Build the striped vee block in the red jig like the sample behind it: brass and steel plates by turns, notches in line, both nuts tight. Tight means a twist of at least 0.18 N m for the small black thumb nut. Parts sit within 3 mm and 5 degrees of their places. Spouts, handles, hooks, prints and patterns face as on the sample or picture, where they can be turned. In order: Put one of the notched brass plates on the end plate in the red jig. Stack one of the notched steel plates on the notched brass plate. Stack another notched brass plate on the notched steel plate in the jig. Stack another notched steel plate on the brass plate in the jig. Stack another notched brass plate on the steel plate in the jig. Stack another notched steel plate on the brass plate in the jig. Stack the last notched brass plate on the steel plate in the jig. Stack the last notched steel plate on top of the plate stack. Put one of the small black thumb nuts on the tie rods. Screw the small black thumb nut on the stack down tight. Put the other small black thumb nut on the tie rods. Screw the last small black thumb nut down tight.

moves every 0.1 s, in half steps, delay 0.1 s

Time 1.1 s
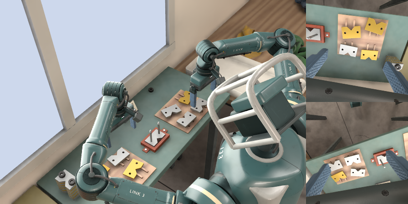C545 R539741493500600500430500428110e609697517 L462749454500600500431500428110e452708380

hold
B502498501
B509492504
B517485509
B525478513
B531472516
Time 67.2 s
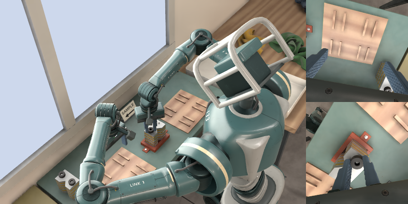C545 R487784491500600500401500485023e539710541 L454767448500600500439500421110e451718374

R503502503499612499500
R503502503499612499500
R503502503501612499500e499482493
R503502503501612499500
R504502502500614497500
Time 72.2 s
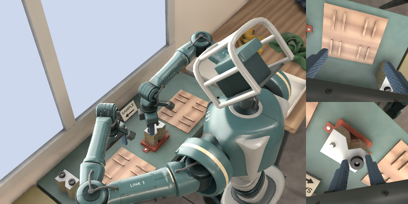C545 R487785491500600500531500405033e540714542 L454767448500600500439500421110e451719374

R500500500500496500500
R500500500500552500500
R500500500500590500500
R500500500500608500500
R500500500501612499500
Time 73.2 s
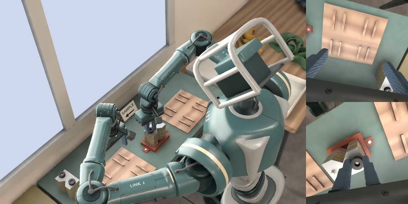C545 R487785491500600500416500446023e540712542 L454767448500600500439500421110e451719374

R501500504500614500500
R501500504501614499500
R503500503501612499500e499484496
R503500503501612499500
R503502503501612499500
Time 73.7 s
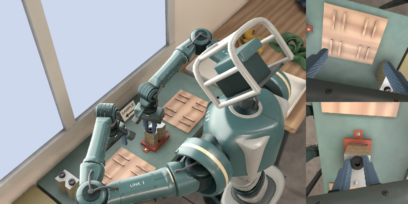C545 R487785491500600500411500545023e539709541 L454767448500600500439500421110e451719374

R503502503501612499500
R504502502500612500500
R504502502500612500500e500482494
R504502502500612497500
R504502502500612497500
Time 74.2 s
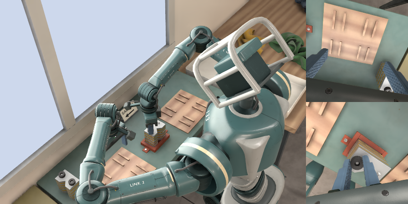C545 R487785491500600500493500600023e539706540 L454767448500600500439500421110e451719374

R506502500499612499500
R506502500499612499500
R504502499499612499500e498478489
R504502499499612499500
R504502499499612499500
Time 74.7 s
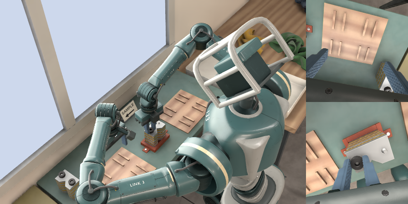C545 R487785492500600500582500557023e539701538 L454767448500600500439500421110e451718374

R504502499499612499500
R503502497500612500500
R501502499500612500500
R501502499499604499500
R501502499499566499500
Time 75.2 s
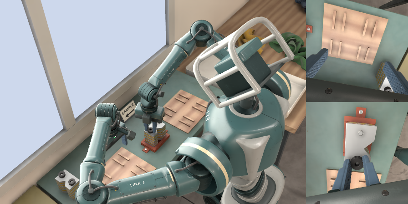C545 R487785492500600500592500460023e539696534 L454767448500600500439500421110e451718374

hold
R501502499500504500500
hold
hold
R500502497500500500510
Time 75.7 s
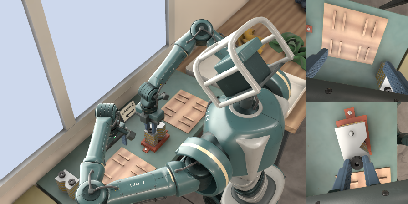C545 R487785492500600500582500442023e538694533 L454767448500600500439500421110e451718374

hold
R500500500
hold
R499500501500492500500
R500500500500452500500
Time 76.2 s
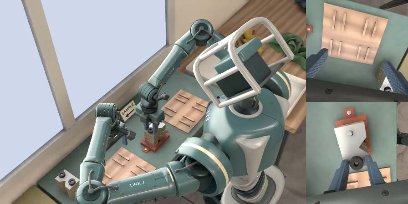C545 R487785491500600500582500443033e538694533 L454767448500600500439500421110e451718374

R500500500500412500500
R500500500500392500500
R500500500500386500500
R500500500500386500500
R500500500500386500500e501514507
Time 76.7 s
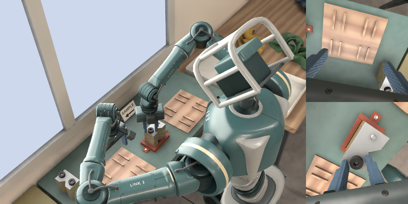C545 R487785491500600500597500524033e539699536 L454767448500600500439500421110e451718374

R499500501500386500500
R500498500500386500500
R500500500500388500500
R500500500500388500500
R500500500500386500500
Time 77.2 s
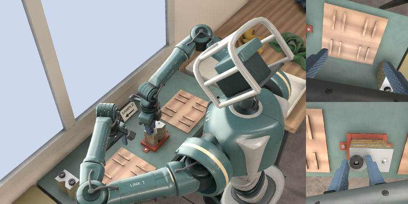C545 R487785491501600500519500598033e539705539 L454767448500600500439500421110e451719374

R500500500500386500500
R500500500500386500500e501510504
R500500500500388500500
R500500500500388500500
R500500500500386500500
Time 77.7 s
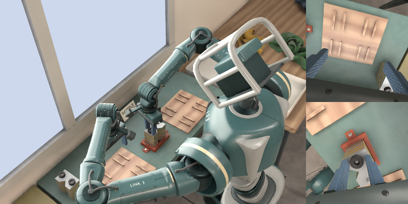C545 R487785491501600500432500573033e539708540 L454767448500600500439500421110e451719374

R500500500500386500500
R500500500500386500500e499508501
R501500499500386500500
R500500500500386500500
R500500500500388500500
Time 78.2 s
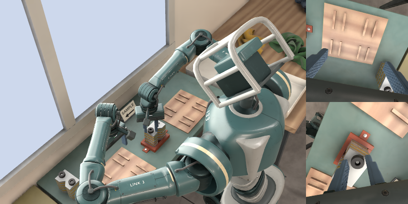C545 R487785491500600500403500477033e539711541 L454767448500600500439500421110e451718374

R500500500500388500500
R500500500500386500500
R500500500500386500500e500502500
R500500500500386500500
R500500500500386500500
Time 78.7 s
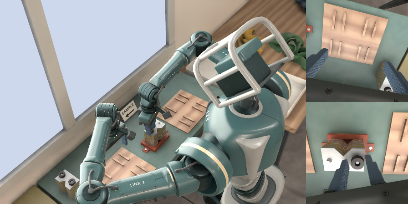C545 R487785491500600500471500404033e540713542 L454767448500600500439500421110e451718374

R500500500500388500500
R500500500500394500500
R500500500500432500500
hold
hold
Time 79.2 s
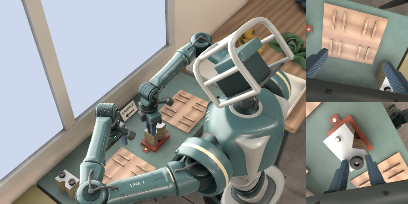C545 R487785491500600500550500413033e540715543 L454767448500600500439500421110e451719374

R500500500501500499485
hold
R500500500500500500500
hold
R500500500500508500500
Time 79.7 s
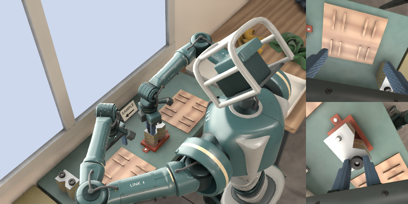C545 R487785491500600500550500413025e540715543 L454767448500600500439500421110e451719374

R500500500500546500493
R500500500500586500504e501488499
R500500500500608500500
R500500500500612500500
R500500500500612500500
